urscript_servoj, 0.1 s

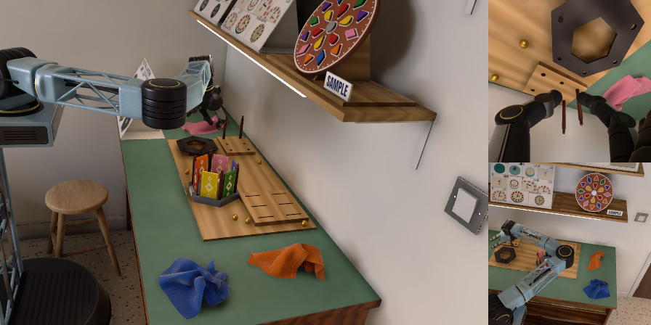R joints 39 88 90 111 78 -68 131, 742 224 141, 31 29 -91, -57 82 6, 23, tips 0 -24 175, 30 125 157, 0 22 178, -30 125 157. Torso joints 565. Base. Camera 356 -1284 748, 30 84 -45, 95 -28 12
servoj([0.6824, 1.5432, 1.5649, 1.9457, 1.3633, -1.1804, 2.2853])
rq_move(217)
set_thumb([0.000, -0.024, 0.175])
set_index([0.030, 0.125, 0.157])
set_middle([0.000, 0.022, 0.178])
set_ring([-0.030, 0.125, 0.157])
set_torso([0.565])
set_base([0.000, 0.000, 0.0000])

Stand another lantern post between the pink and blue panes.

servoj([0.6042, 1.5302, 1.5705, 1.8540, 1.3976, -1.1954, 2.2762])
set_thumb([0.000, -0.024, 0.176])
set_index([0.030, 0.126, 0.156])
set_base([0.000, 0.000, -0.0003])
